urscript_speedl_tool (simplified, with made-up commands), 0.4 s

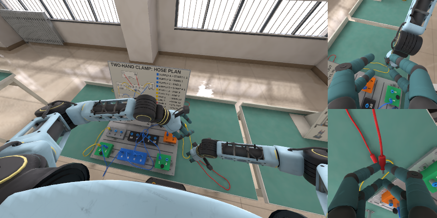R 176 695 167, -8 99 12, -87 -1 -49, 5, tips 18 -10 130, 19 11 130, -19 5 130, -19 -5 130. L 98 427 213, 71 70 5, 8 0 -100, 28, tips 18 21 131, 19 -23 131, -19 -23 131, -19 22 131. Base. Camera 767, 0 81 59, 100 0 0

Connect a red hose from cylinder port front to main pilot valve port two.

right: speedl(in_tool([-0.035, -0.085, -0.041, 0.14, 0.19, 1.42]), a=5)
right: rq_move(255)
right: set_thumb([0.000, 0.000, 0.000])
right: set_index([0.000, 0.000, 0.000])
right: set_middle([0.000, 0.000, 0.000])
right: set_ring([0.000, 0.000, 0.000])
left: speedl(in_tool([-0.140, -0.073, -0.077, 0.03, 0.03, -0.03]), a=5)
left: rq_move(240)
left: set_thumb([0.000, -0.016, -0.005])
left: set_index([0.000, 0.027, -0.007])
left: set_middle([0.000, 0.027, -0.007])
left: set_ring([0.000, -0.025, -0.010])
set_base([0.000, 0.000, 0.000])
